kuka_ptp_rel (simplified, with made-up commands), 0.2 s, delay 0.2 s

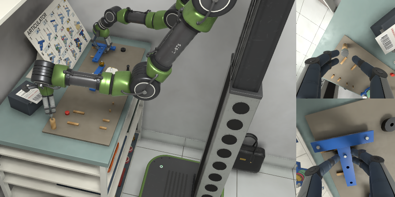R joints 15 13 67 8 -40 167, 589 -345 893, 0 0 -100, -99 12 0, 24, tips 0 -21 145, 12 19 146, -12 21 146. L joints 9 19 76 37 -80 110, 612 234 996, 0 0 -100, 51 -86 0, 31, tips 0 25 146, 12 -24 147, -12 -24 147. Torso joints 831. Base. Camera 102 1089 1947, 10 -72 -68, -97 -21 8

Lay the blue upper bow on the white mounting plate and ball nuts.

R: PTP_REL {A1 -0.36, A2 -1.89, A3 6.87, A4 3.08, A5 -5.75, A6 -5.05}
R: GRIP(9.4)
L: PTP_REL {A1 0.02, A2 -0.05, A3 0.10, A4 0.01, A5 -0.03, A6 0.01}
L: GRIP(31.5)
